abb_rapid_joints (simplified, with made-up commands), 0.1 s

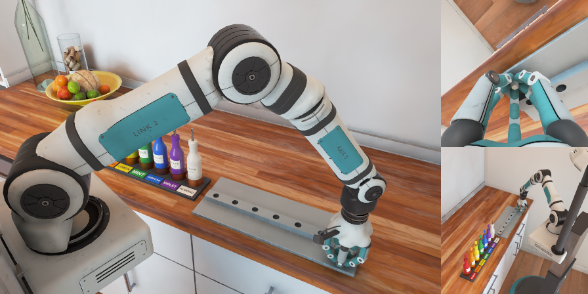R joints 30 57 85 0 38 -49, 580 -298 28, 0 0 -100, 95 33 0, 14, tips 0 -14 147, 14 -5 148, 9 12 147, -9 12 147, -14 -4 147. Torso joints 861. Base. Camera -40 -514 774, 56 60 -57, 73 -69 -1
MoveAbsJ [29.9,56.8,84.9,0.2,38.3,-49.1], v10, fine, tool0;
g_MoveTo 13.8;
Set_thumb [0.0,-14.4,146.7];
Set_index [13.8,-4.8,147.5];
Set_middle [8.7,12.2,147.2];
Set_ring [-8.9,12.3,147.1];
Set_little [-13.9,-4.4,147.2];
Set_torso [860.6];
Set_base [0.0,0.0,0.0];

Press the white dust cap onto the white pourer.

MoveAbsJ [29.9,57.2,84.8,0.2,38.0,-49.1], v30, fine, tool0;
g_MoveTo 0.0;
Set_thumb [0.0,-3.0,139.7];
Set_index [-2.3,1.0,136.4];
Set_middle [-1.1,-1.4,136.0];
Set_ring [0.9,-1.2,135.9];
Set_little [2.1,0.4,136.1];
Set_base [0.0,-0.1,0.0];
